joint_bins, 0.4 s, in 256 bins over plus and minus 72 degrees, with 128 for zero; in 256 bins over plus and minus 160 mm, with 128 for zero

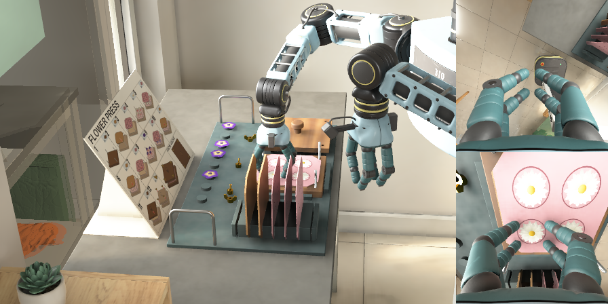R joints 81 70 -100 118 -101 76 76, 400 -275 53, 0 0 -100, -90 43 0, 37, tips 18 -26 131, 19 27 132, -19 27 131, -19 -27 131. L joints 114 66 -87 115 -70 108 -37, 392 260 316, 0 0 -100, 0 -100 0, 8, tips 19 12 131, 19 -12 131, -19 -12 131, -19 12 131. Torso joints 688. Base. Camera 931 1372 1028, -21 -86 -47, -96 27 -5

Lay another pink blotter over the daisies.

143 128 137 139 144 146 136 28 128 136 128 128 118 127 128 119 127 128 138 127 128 128 128 128 128 128 128 17 128 128 128 128 128 128 128 128 128 128 128 128 128 128 128 128
